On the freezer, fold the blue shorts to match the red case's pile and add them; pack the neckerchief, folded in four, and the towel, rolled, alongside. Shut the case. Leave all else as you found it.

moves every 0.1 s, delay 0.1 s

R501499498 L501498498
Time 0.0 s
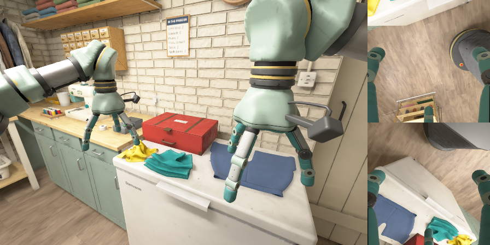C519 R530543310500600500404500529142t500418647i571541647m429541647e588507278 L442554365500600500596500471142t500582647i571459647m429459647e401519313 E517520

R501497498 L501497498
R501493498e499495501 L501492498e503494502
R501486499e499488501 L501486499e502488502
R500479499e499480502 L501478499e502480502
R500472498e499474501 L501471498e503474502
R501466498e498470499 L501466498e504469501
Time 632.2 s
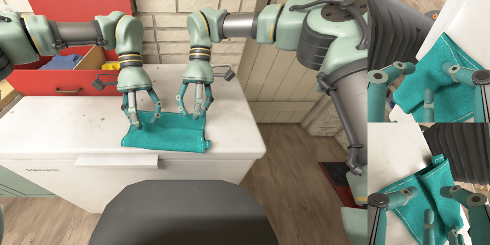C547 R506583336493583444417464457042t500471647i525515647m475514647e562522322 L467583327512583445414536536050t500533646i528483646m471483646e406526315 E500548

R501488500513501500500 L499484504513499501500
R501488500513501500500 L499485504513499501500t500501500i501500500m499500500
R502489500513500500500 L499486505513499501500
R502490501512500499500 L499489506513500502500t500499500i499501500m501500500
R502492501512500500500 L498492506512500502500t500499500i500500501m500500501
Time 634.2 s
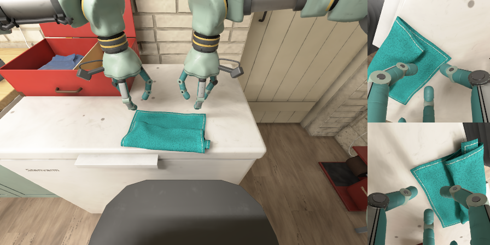C547 R507575344493600498416493446042t500471647i525515647m475514647e574507313 L461575343507600499412507546041t500529647i525486647m475486647e397515305 E500548

R501499499501500500500
hold
hold
hold
R500499499
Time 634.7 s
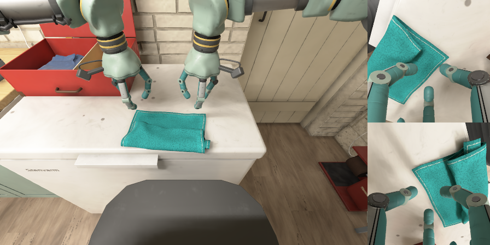C547 R507575344493600500416494447042t500471647i525515647m475514647e574507313 L461575343507600501412506546042t500529647i525485647m475486647e397515305 E500548

hold
L500499500
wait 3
R502501499500501500500 L501501501500501501500
R503504499500501499500 L500504503
R505509500500502499500 L500508505500502501500
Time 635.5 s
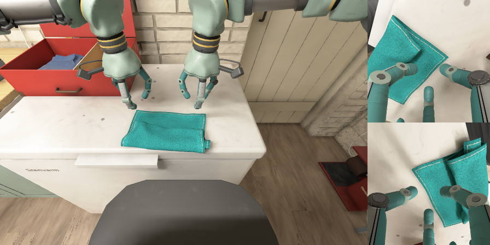C547 R507575344493600500415494447042t500471647i525515647m475514647e574507313 L460575344507600501412506547042t500529647i525485647m475486647e397515305 E500548

R506512500500503499500t500501500 L499511506500503501500i499500500
R507514501500504499500 L499514507500504501500
R507515500500504499500 L499515507500504501500
R506516500500504498500 L500516507500504502500
R506517500500504498500i499500500m501500500 L500517506500505502500
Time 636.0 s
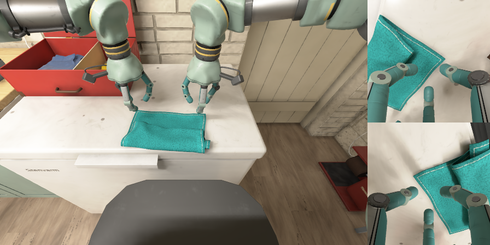C547 R509581345494600500413495451042t500472647i525515647m475514647e575510314 L460581347505600500414505551041t500529647i524485647m475486647e398518307 E500548

R504517500500504498500 L500517504500505502500
R503517500500505499500 L499517503501504501500e504507505
R502517499500504499500 L500517501501503501500
R502518499500503499500 L500517500500503501500
R501517499 L500517499500502501500
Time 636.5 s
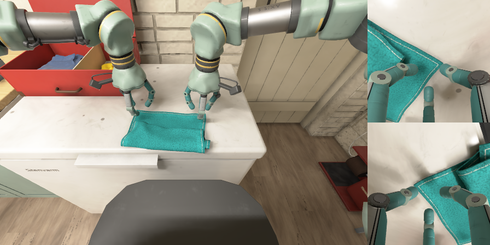C547 R511588345497600500410497456041t500472647i524515647m476514647e575513315 L459588349503600500417503556041t500529647i524485647m475486647e400521309 E500548

R501516499 L500516499
R501513499 L501513499
R501510499 L501510499
R500505499
hold
